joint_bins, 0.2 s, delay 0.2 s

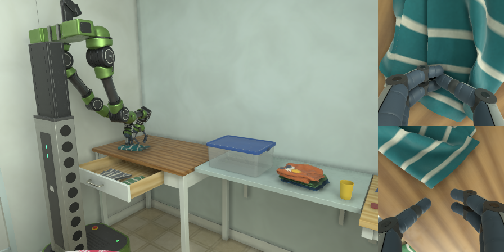R joints -19 16 74 29 -106 48, 522 -18 869, 20 6 -98, 87 -47 15, 30, tips 0 -24 145, 12 23 146, -12 23 147. L joints -3 28 43 20 -102 31, 551 164 797, 5 2 -100, -87 -50 -5, 0, tips 0 1 137, 12 -5 141, -12 -5 141. Torso joints 745. Base. Camera -866 -1597 1400, 77 61 -20, 62 -79 -2

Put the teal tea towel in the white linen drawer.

128 128 128 128 128 128 60 128 128 128 128 128 128 128 128 128 128 128 127 128 128 128 37 128 126 128 128 129 129 128 129 129 128 128 128 128
